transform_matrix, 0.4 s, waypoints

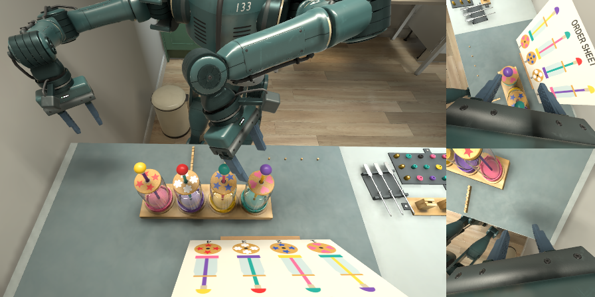R 482 -288 234, 12 13 -98, 71 -70 0, 48. L 531 167 319, 15 49 -86, 96 -29 1, 76. Base. Camera 770 156 726, -52 -11 -84, -24 97 2
right matrix: 0.693 0.711 0.122 0.482 0.699 -0.703 0.129 -0.288 0.178 -0.004 -0.984 0.234; gripper: 0.048
left matrix: 0.242 0.958 0.153 0.531 0.821 -0.286 0.494 0.167 0.517 0.006 -0.856 0.319; gripper: 0.076
base: 0.000 0.000 0.000

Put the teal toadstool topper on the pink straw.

right matrix: 0.693 0.711 0.123 0.482 0.699 -0.704 0.128 -0.288 0.177 -0.003 -0.984 0.234
left matrix: 0.242 0.958 0.153 0.531 0.821 -0.286 0.494 0.240 0.517 0.006 -0.856 0.359; gripper: 0.104
